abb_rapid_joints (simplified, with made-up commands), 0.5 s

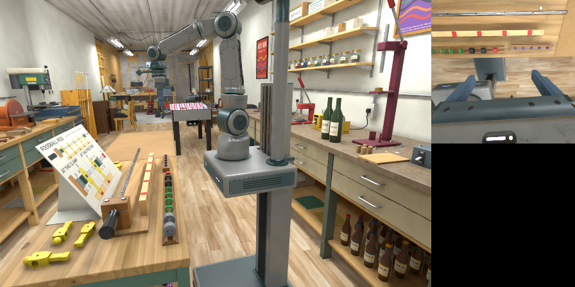R joints -12 -4 -47 113 -3 70 -34, 347 -222 362, 0 0 -100, 0 -100 0, 110. Torso joints 590. Base. Camera 408 988 457, -25 -93 -25, -96 27 -3
MoveAbsJ [-11.9,-3.8,-47.4,112.5,-3.0,70.1,-34.4], v10, fine, tool0;
g_MoveTo 110.0;
Set_torso [589.9];
Set_base [0.0,0.0,0.0];

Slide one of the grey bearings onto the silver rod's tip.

MoveAbsJ [-13.7,-8.3,-40.4,116.9,-5.8,69.6,-16.3], v100, fine, tool0;
g_MoveTo 54.3;
